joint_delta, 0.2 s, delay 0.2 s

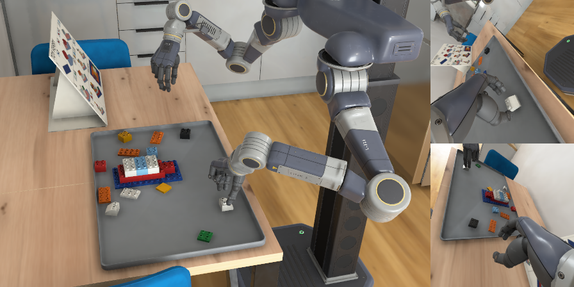R joints 70 50 -51 104 77 -101 -39, 420 -288 143, 0 0 -100, 57 82 0, 36, tips 15 21 124, 23 73 126, 6 72 126, -10 40 66, -21 39 60. L joints 87 57 -97 117 85 -71 -66, 354 192 49, 21 0 -98, -2 100 -1, 46, tips 15 -16 124, 24 -77 125, 6 -77 126, -10 -41 66, -21 -40 60. Torso joints 498. Base. Camera 663 1242 907, -21 -81 -54, -97 24 2

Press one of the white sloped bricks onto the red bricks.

R500499499500499500500499t500500500i500500500m500500500r500500500l500500500 L507500497499502498489501t501500501i500500500m500500500l500500500 B500500500
